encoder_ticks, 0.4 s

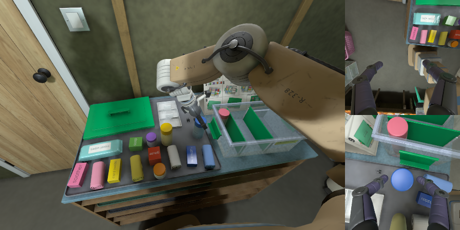R joints 102 -4 -138 61 -78 20 -29, 468 -280 118, -1 -47 -88, -100 2 0, 65, tips 0 -41 146, 0 40 147. L joints 155 32 -139 95 -82 49 -137, 368 352 384, 0 0 -100, 0 -100 0, 91, tips 0 54 146, 0 -53 147. Torso joints 529. Base. Head -18 46. Camera 97 -23 599, 66 -22 -72, -31 -95 0
3205,2003,473,2741,1164,2277,1714,65,0,-41,146,0,40,147,3808,2408,466,3130,1117,2608,494,91,0,54,146,0,-53,147,529,0,0,2048,1843,2570

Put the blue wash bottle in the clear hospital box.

3203,2003,473,2740,1166,2276,1713,55,0,-36,146,0,35,147,3808,2408,466,3129,1117,2608,494,92,0,55,146,0,-54,147,529,0,0,2048,1844,2571
